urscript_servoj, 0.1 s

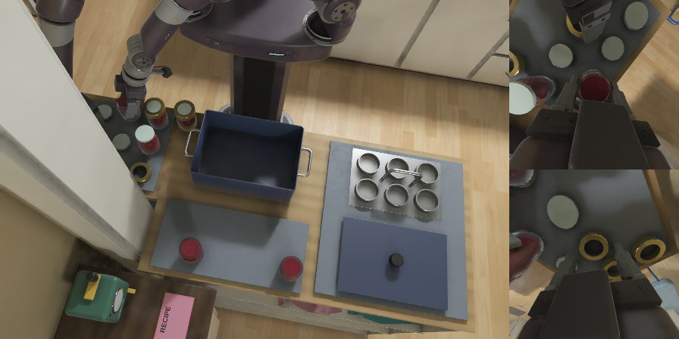R joints 33 41 23 90 0 27 -95, 407 -417 56, 0 0 -100, 88 -47 -1, 72. L joints -64 53 15 71 -1 18 0, 315 -327 78, 17 -34 -93, -90 -44 -1, 56. Torso joints 826. Base. Camera 869 96 1080, -39 -3 -92, -18 98 4
servoj([0.5793, 0.7177, 0.4003, 1.5623, -0.0026, 0.4646, -1.6551]) # right
rq_move(59) # right
servoj([-1.1145, 0.9307, 0.2656, 1.2455, -0.0128, 0.3117, 0.0055]) # left
rq_move(102) # left
set_torso([0.826])
set_base([0.000, 0.000, 0.0000])

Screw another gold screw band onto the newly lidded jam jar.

servoj([0.5801, 0.7198, 0.4016, 1.5618, -0.0025, 0.4615, -1.6560]) # right
servoj([-1.1154, 0.9585, 0.2731, 1.2303, -0.0156, 0.2899, 0.0089]) # left
rq_move(124) # left
set_base([0.000, 0.000, -0.0002])
